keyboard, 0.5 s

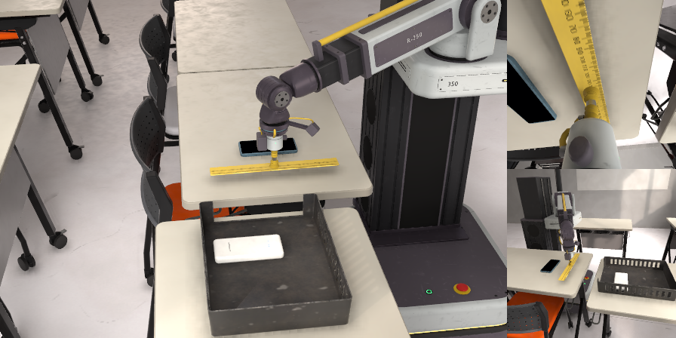R 34 884 1486, 0 100 0, 12 0 -99, 0. Camera 1627, -1 51 86, 100 2 0

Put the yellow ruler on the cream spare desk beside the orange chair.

> f18 w1 z40
